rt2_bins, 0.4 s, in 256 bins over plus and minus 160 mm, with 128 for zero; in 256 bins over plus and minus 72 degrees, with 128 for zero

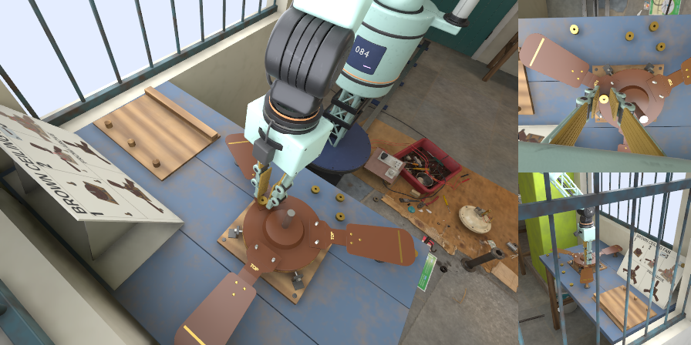R 918 78 95, 1 0 -100, 16 99 0, 26. Camera 1220 200 610, -53 -27 -81, -59 80 12

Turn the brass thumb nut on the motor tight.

0 150 129 128 128 128 128 217
